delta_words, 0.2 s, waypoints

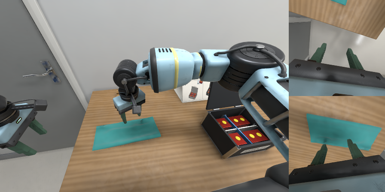R -55 363 281, -1 100 0, -82 -1 -57, 60. L -356 335 158, 0 100 0, 24 0 -97, 60. Base. Head -11 41. Camera 482, 0 66 76, 100 0 0

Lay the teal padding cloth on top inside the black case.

R left 15 up 9 near 14 cw 12 L right 0 B500500500 E501500
